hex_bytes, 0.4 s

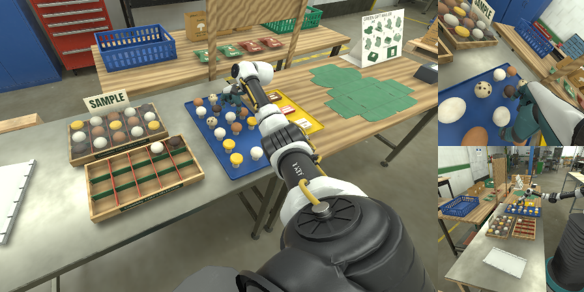R 55 548 717, 0 100 -1, -70 0 71, 42, tips 15 8 124, 15 85 126, 7 44 74, -10 40 66, -21 39 59. Base. Head -43 46. Camera 1471, 1 73 68, 100 -1 0

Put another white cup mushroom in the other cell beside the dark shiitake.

80E7ED8DB7EF7EE81CA0B8008328008007CD800800800800800800800800800800800800800800800
